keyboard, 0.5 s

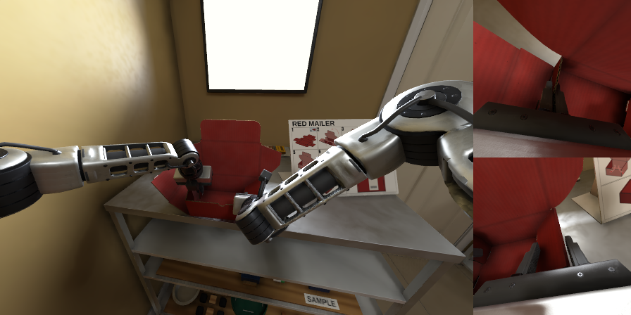R 61 334 408, 12 43 89, 99 0 -14, 51. L -135 354 476, 1 89 46, 100 0 -2, 2. Base. Camera 1256, 0 43 90, 100 0 0

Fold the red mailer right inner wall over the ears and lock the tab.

R> d2 w15 x1 L> x2
